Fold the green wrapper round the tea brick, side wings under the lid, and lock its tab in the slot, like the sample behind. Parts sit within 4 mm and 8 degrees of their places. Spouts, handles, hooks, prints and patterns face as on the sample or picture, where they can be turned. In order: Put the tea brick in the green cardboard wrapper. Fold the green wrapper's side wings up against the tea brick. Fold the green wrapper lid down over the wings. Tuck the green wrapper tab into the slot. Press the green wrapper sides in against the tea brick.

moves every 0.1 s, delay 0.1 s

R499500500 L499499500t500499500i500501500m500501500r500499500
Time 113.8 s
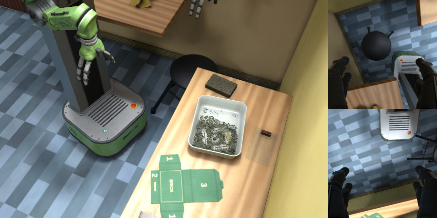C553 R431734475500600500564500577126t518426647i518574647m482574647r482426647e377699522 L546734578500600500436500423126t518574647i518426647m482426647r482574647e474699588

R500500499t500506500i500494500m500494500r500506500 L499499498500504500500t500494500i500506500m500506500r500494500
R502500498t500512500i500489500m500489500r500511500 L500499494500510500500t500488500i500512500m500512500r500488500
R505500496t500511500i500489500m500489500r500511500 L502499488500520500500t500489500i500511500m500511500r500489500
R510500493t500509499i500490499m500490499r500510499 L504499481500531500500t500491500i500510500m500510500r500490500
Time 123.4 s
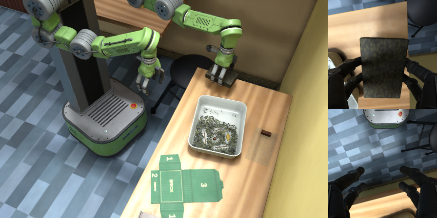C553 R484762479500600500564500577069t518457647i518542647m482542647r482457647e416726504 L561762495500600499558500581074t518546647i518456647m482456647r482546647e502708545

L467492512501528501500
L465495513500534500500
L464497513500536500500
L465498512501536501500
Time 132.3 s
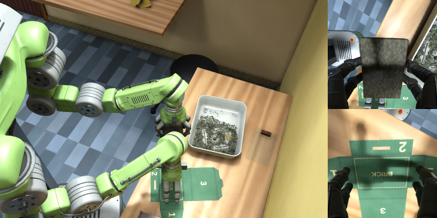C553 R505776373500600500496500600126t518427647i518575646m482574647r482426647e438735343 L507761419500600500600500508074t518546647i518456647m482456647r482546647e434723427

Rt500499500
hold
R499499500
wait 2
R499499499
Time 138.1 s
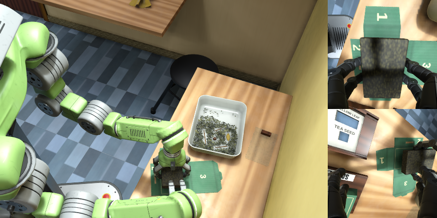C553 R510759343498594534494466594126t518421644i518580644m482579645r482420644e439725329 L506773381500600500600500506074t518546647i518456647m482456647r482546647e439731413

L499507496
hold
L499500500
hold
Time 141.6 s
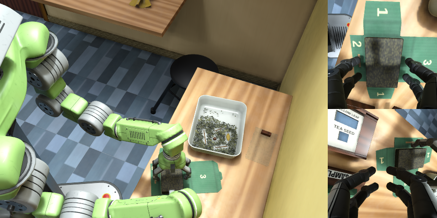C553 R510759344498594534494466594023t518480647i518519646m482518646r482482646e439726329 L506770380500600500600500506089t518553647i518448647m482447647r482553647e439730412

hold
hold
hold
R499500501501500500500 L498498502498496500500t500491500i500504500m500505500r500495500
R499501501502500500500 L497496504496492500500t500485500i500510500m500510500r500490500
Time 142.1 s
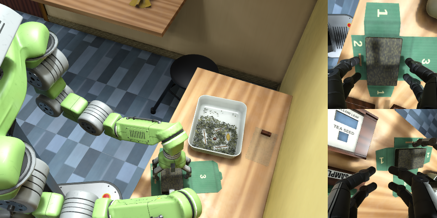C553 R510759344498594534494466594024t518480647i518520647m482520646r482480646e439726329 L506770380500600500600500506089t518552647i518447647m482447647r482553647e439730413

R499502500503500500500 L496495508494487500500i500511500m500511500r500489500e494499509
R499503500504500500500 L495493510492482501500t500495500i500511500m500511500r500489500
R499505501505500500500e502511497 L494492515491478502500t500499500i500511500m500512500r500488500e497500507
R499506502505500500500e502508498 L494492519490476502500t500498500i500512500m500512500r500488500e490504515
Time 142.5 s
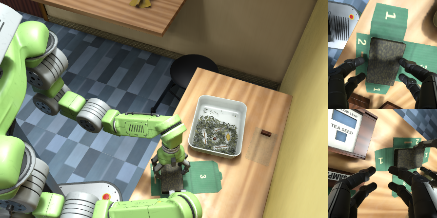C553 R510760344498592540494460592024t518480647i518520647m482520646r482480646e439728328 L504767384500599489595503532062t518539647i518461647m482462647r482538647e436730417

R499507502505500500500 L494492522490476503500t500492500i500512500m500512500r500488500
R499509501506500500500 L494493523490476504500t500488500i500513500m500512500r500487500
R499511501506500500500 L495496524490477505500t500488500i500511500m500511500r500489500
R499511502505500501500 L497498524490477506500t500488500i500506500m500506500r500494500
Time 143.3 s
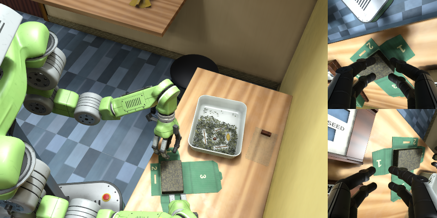C553 R511768346497585553495447585024t518480647i518520647m482520647r482480646e439736326 L502765402502593463555530578024t518521646i518481646m482481646r482518646e430738429

R499510501505500500500 L500508522490479510500
R499509500505500500500 L501509520490479510500r500501500
R500509500504500500500 L501511517490479511500
R499508501503500500500 L502513514490480511500
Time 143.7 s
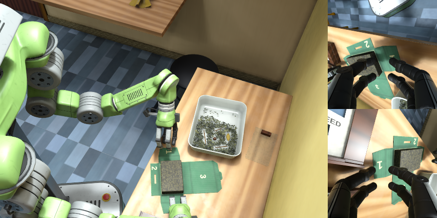C553 R511773346496581559495441580024t518480647i518520647m482520647r482480646e439740325 L503769411503586448519550584024t518520647i518480647m482480647r482520647e430743433

R499507501 L502513510491483510500
R499506501 L501513507493487508500
R499506501 L500511504496493505500
R499505501 L500510501498497502500
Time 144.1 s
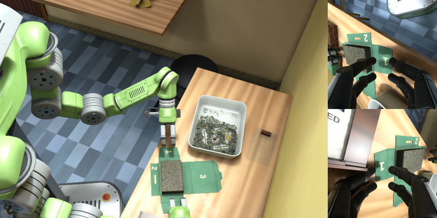C553 R511776347496580560495440580024t518480647i518520647m482520647r482480646e439742325 L503774414504580440497560580024t518520647i518480647m482480647r482520647e430748435

R499504500 L499508500
R499503500 L499507500
L499505499
R499502501 L499503499
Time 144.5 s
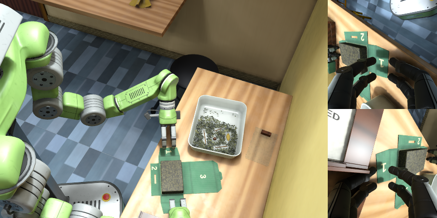C553 R511778347496580560495440580023t518481646i518520647m482520647r482481646e439742325 L503777414504580440496561579024t518519646i518480647m482480647r482520647e429750435

L499503500
Rt500497501 L499502500
Rr500499501 Lt500503501
Rt500496501
R499501501r500498501 Lr500502501
R499500503 L500501497t500504502
R499500506t500496502 L500500494t500505502
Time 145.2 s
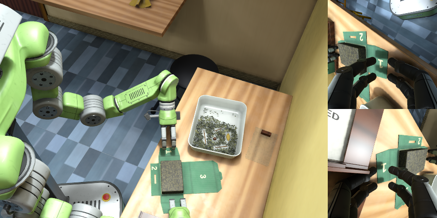C553 R511778347497580560495440580023t518481646i518520647m482520647r482481647e439742325 L503778414504580440496560580022t518518646i518480647m482480647r482519646e429750435

R499500507t500496501 L500500493r500503501
R498501506t500496501r500498500 L499501493t500505501
R498501505r500499500 L499501494
R498500505r500501500 L499501495
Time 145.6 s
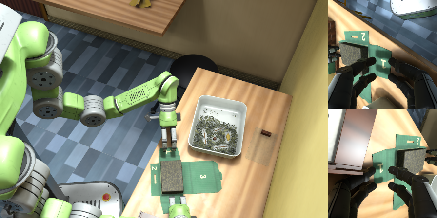C553 R511777349497580560495440580024t518480646i518520647m482520647r482479647e439743326 L504777412504580440496560580024t518520647i518480647m482480647r482521647e429750435

R499499504 L499500496
R499497503 L499498497r500499500
R499495503t500499501 L499495497r500497500
R498492503t500502500r500506499 L499493497t500499500r500496499
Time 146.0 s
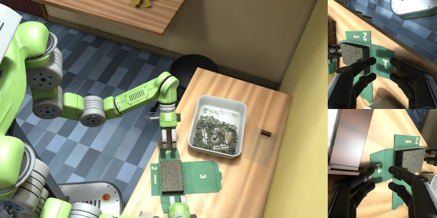C553 R511776350497580560495440580027t518477647i518520647m482520647r482475648e439742326 L504777411504580440495560580027t518523647i518480647m482480647r482525648e429750435

R498491504501500500500t500503499r500507498 L499491496t500497500r500493499
R498491506r500509498 L499490495t500497499r500491498
R498491508r500510497 L499491493r500490498
R498492509r500512497 L499492491t500496499r500489498
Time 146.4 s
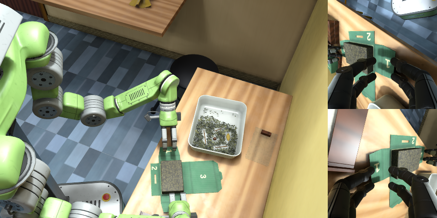C553 R511773351497580559495440580025t518479647i518520647m482520647r482473648e439741326 L504773410504580441495560580027t518523647i518480647m482480647r482526648e430749434

R498494510r500514497 L499493490r500487497
R498495510r500513497 L499494489t500499500r500485497
R498497510r500511498 L499497488t500501500r500486497
R498498510t500498501r500501500 L499498488
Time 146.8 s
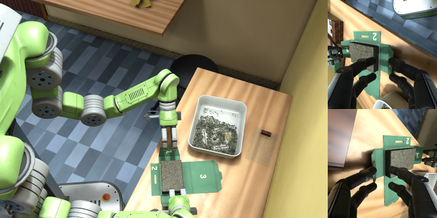C553 R510770354497580560495440580023t518481646i518520647m482520647r482485645e439741327 L504770407504580440495560580022t518518646i518480647m482480647r482517646e431749433

R498496510r500495502 L500496491r500502501
R498496508r500493502 L499496493r500507502
R498499500 L499499501500500500500
R499503491 L499502509
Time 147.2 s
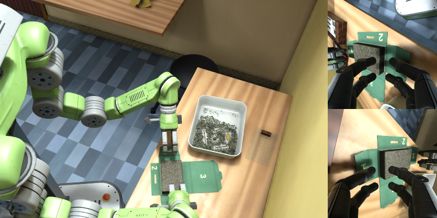C553 R510769358497580560495440580024t518480647i518520647m482520647r482482646e439741328 L504769403504580440496560580024t518520646i518480647m482480647r482517646e431749433

R500507487 L499506513
R500508487 L498508513r500501500
R500507488 L498508513
R500506488 L499506512
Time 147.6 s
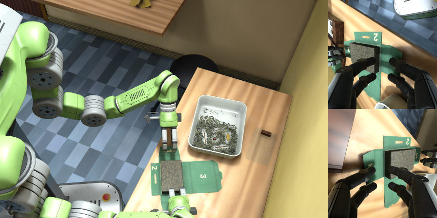C553 R510772353497580560495439579024t518480647i518520647m482520647r482480646e439741326 L504772408504580440495560580024t518520646i518480647m482480647r482520647e430749434

R500506488 L503506512
R500506489 L509506512e508496504
R500507492 L514508509e512495504
R499508496 L516508505
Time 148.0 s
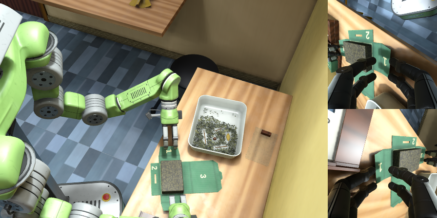C553 R511774348497580561495439579024t518480647i518520647m482520647r482480646e439741325 L507775414503580440495560580024t518520646i518480647m482480647r482520647e433747436

R499507501 L514506500
R499504504 L511503497
L505501497
hold
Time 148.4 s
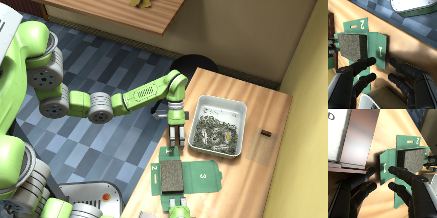C553 R511777348497580560495439579024t518480646i518520647m482520647r482480646e439743326 L512777413503580440495560580024t518520646i518480647m482480647r482520647e437747436

hold
L499500500
R499500501 L500500499
R499500506 L502500495
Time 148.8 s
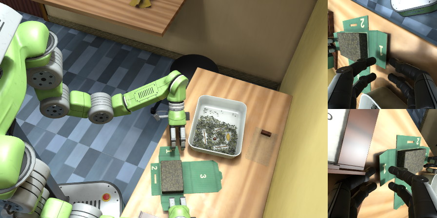C553 R510777348497580560495440580024t518480646i518520647m482520647r482480646e438743326 L512777413503580440495560580024t518520646i518480647m482480647r482520647e437747436

R499500510 L504500491
R499500511 L504500490
R498499510t500500501 L502499490
R498495509 L500496491t500501501
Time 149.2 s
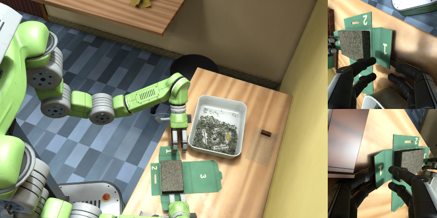C553 R510777352497580560495440580024t518480647i518520647m482520647r482480646e438744327 L514777409503580440495560580024t518520646i518480647m482480647r482520647e438747435

R498491508 L500491491
R499488509 L500487490
R499486512t500500499 L500486489
R498486513 L500486488
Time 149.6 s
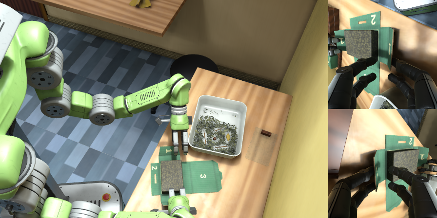C553 R510773356497580560495440580024t518480647i518520647m482520647r482480647e438743328 L514773405504580440495560580026t518522647i518480647m482480647r482520647e439747434

R498486514 L501486486t500498499
R498487515 L502487485
R498488516t500501500 L502489485t500498499
R498491515r500501500 L502491485
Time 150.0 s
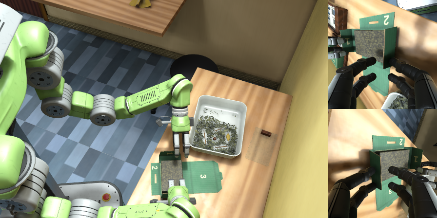C553 R510768363497580560495440580025t518479647i518520647m482520647r482479647e439742329 L515768399503580440495560580025t519521647i518480647m482480647r482520647e441745432

R498493514 L502493486t500498500
R498496513 L502496487
R499499512 L501499488
R499503511 L500502489
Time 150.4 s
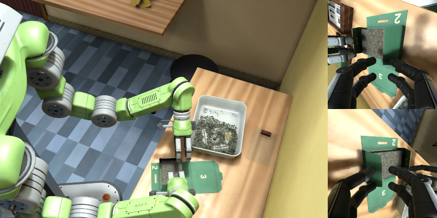C553 R509766368497580560495440580024t518480647i518520647m482520647r482479647e439742331 L516766393503580440495560580024t519520647i518480647m482480647r482520647e443745430

R499506509r500502500 L500505492
R499507507e500502501 L500507495t500499499e501508498
R499507505 L499508496
R499506502 L499506498
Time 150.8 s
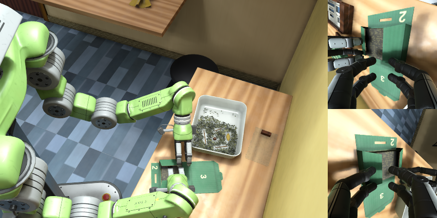C553 R509769371497580560495440580023t518481646i518520647m482520647r482481647e438744332 L517769391503580440495560580022t519518646i518480647m482480647r482520647e443747429

R499504500r500499500 L499504500
R499502498 L499502501t499502501
R499500496t500498501 L499501501
R499496495 L499500501t500504502
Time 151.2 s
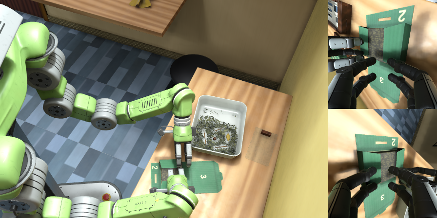C553 R509770370497580560495440580022t518482646i518520647m482520647r482481647e438744332 L517770391503580440495560580021t518517645i518480647m482480647r482520647e442748429

R499490495t500497501r500498500
R499484497t500497501r500499500 Lt500505502
R499482500499500500500
R494488506492500500500 Lt500505501
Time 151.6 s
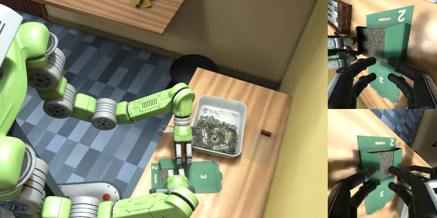C553 R509764369497580560496440580025t518479647i518520647m482520647r482480647e439741331 L517770391503580440495560580022t518518646i518480647m482480647r482520647e442748429

R489497510485500499500t500501500
R486501513479500499500t500501499 Lt500505501
R487502513476500499500
R488502512474500498500
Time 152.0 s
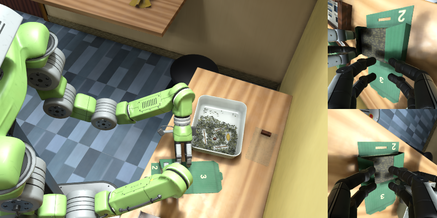C553 R505765373498593536495464593024t518480646i518520647m482520647r482480647e437737336 L517770391504580440495560580023t518519646i518480647m482480647r482520647e443748429

R489502510475500498500 Lt500505502
R492501508477500499500
R495500505481500499500
R497500502489500499500 Lt501505501
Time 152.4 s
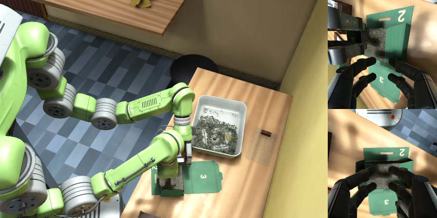C553 R501765376500600504494496600024t518480646i518520647m482520647r482480647e436729343 L517770391504580440495560580023t518519647i518480647m482480647r482520647e443747429

Lt501506501
R499499500
hold
Rm500501500
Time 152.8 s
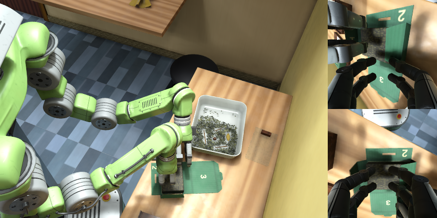C553 R501765376500600500494500600024t518480646i518520647m482520647r482480647e436728343 L517770391504580440495560580024t519520646i518480647m482480647r482520647e443747429

Rt500488503i500512503m500513503r500488503
Rt500458502i500540502m500540502r500460502
Rt500437492i500562492m500563492r500436492
Rt500440481i500565480m500563481r500436481
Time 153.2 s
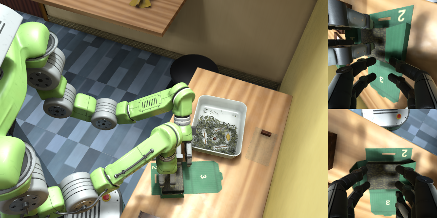C553 R501765376500600500494500600102t518439649i518556650m482557649r482443650e436728343 L517770391504580440495560580024t519520646i518480647m482480647r482520647e443747429

Rt500461480i500546479m500546479r500455479
Rt500481486 Lt500506502
hold
hold
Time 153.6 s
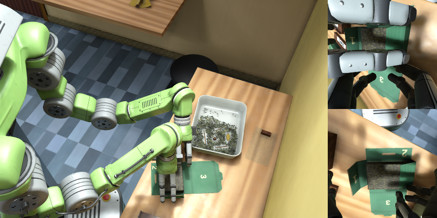C553 R501765376500600500494500600126t518400629i518602629m482602629r482399630e436728343 L517770391504580440495560580024t519520646i518480647m482480647r482520647e443747429

hold
R500504498504500500500
R501509496508501500500
R500514494510501501500
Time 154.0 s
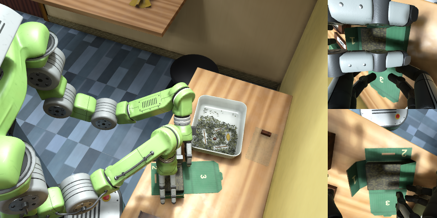C553 R501767375500600506495494600126t518399627i518602629m482603629r482398629e435731342 L517770391504580440495560580024t518520647i518480647m482480647r482520647e443747429

R500517494511501501500
R500521496508500500500
R499522499504500500500
R499520501500500500500
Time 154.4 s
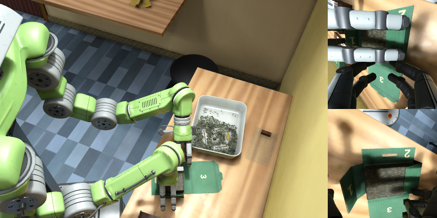C553 R501776374499599517496483598126t518399627i518602629m482603629r482398629e434740339 L517770391504580440495560580024t518520647i518480647m482480647r482520647e443747429

R499516503496500499500
R499513505492500499500
R499511507490500499500
R499509507490500500500
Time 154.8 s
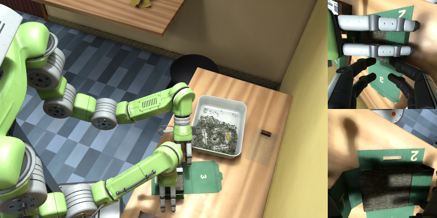C553 R502782376500600507495493600126t518399627i518602629m482603629r482398629e434742341 L517770391504580440495560580024t518520647i518480647m482480647r482520647e443747429

R499507505492500500500e503495507
hold
R499502500m500499500
hold
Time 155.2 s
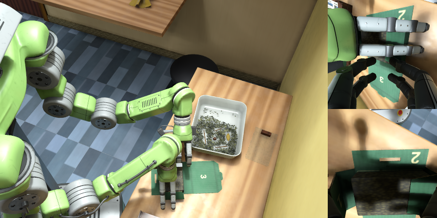C553 R501783377500600500495500600126t518399627i518603628m482603628r482398629e435740343 L517770391504580440495560580024t518520647i518480647m482480647r482520647e442747429

Rm500499501
Lt500505502
Rt500503502i500495504m500495504r500504503
Rt500505504i500492506m500489508r500507506 Lt500505501
R499500499t500504503i500493505m500490507r500506505
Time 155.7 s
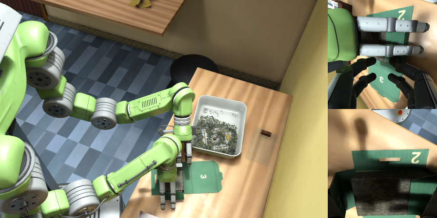C553 R501783377500600501495499600126t518400628i518602629m482601630r482399630e435740343 L517770391504580440495560580024t518520647i518480647m482480647r482520647e442747429

R499499499t500503502i500495504m500494504r500505503
R499499498499500500500i500497503
R499499499t500504503i500494504m500494504r500504503
R499498500m500494504r500504503
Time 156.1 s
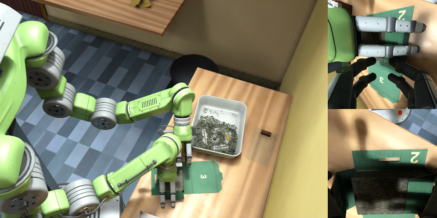C553 R501783377500600500495500600126t518404631i518597633m482595633r482405634e435740343 L517770391503580440495560580023t518519646i518480647m482480647r482520647e442747429

R499497501
R499497501t500502502i500495503m500495503r500504502 Lt500506502
R499496502t500502501i500495502m500495502r500504501 Lt500507502
R499495502t500506504i500492504m500492504r500507503
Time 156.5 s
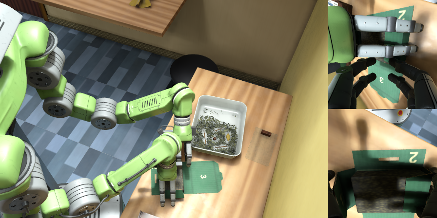C553 R501782377500600500495500600126t518407634i518591636m482591636r482410637e435739344 L517770391503580440495560580024t518519646i518480647m482480647r482520647e442747429

R499495502t500507505i500492504m500491504r500507503
R499496503i500494503r500506503
R499496503i500496502
R499496502t500503502i500496502m500496502r500504502
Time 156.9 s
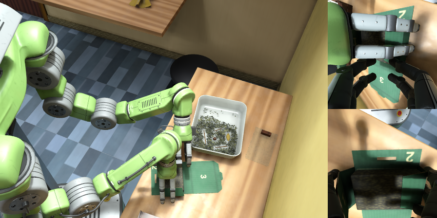C553 R501780379500600500495500600126t518414638i518583640m482582640r482417640e436738344 L517770391503580440495560580024t518520647i518480647m482480647r482520647e442747429

R499497501t500504502i500495502m500495503r500505502
R500497501t500505503i500494503m500493504r500506503
R500497501t500505503i500493504m500492504r500508504
Rt500512506i500485507m500485507r500515507
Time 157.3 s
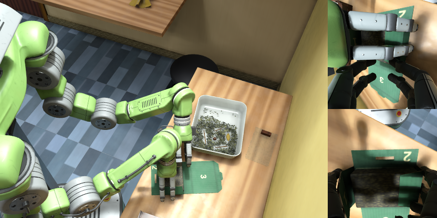C553 R501779379500600500495500600126t518419641i518578643m482577643r482422642e436738344 L517770391503580440495560580024t518520647i518480647m482480647r482520647e442747429

Rt500516507i500481508m500480508r500519508
Rt500514506i500480507m500479507r500519507
Rt500510504i500481506m500479506r500518506
Rt500510503i500479505m500478505r500519505
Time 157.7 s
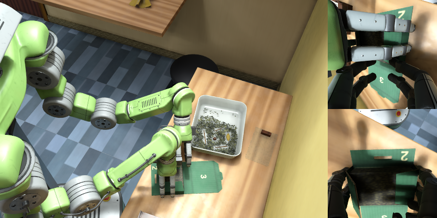C553 R501778380500600500495500600126t518430647i518572647m482572647r482430647e436737345 L517770391503580440495560580024t518520647i518480647m482480647r482520647e442747429

R500500499t500511503i500478505m500477506r500521505 L500500499t501506501
Rt500512503i500476505m500475506r500522505
Rt500513504i500475506m500473506r500524505 L499500500
Rt500515504i500473506m500472506r500525505
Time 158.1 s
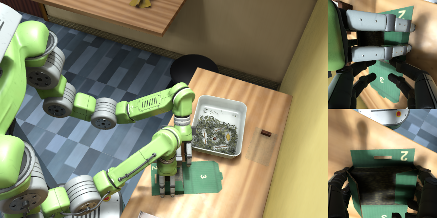C553 R501778380500600500495500600125t518430648i518571647m482571647r482430648e436737345 L517770391503580440495560580025t519521646i518480647m482480647r482520647e442747429

Rt500516504i500471506m500470506r500527505 Lt500504502
Rt500517504i500470506m500468506r500529505 Lt500505501i500499499m500499499r500502500
Rt500518504i500468506m500467506r500531505 L500497500t500512501i500493500m500493500r500507500
Rt500519504i500466505m500465505r500532505 L501493500t500519500i500488500m500487500r500513500
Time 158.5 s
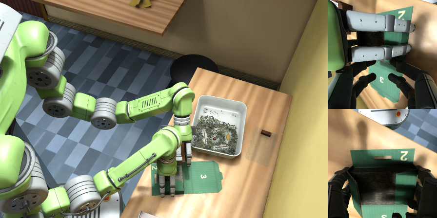C553 R501778380500600500495500600125t518430648i518571647m482571647r482430648e436737345 L517769391503580440495560580029t519523647i518478647m482478646r482522647e442747429

Rt500520504i500465505m500463505r500534505 L503485503t499525499i500483500m500483500r500516500
Rt500521504i500463505m500461505r500535505 L504478506t499527498i500483500m500483500r500517500
L509478509501504498500t500511499
R499500499 L515485511503509495500t500498501
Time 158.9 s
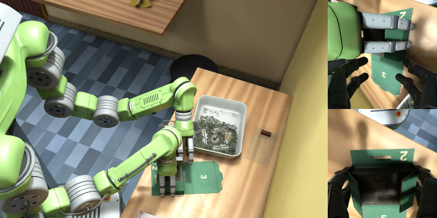C553 R501778380500600500495500600125t518430648i518571647m482571648r482430648e436737345 L519762394503580440497560580076t518552645i518460647m482459647r482540647e446743430

L518491512505516491500t500492501
Rt500522504r500537505 L519493512507522488500t500494501
R499500499500500497500 L519493513508526486500
R499498499501500492500 L518493513508528486500
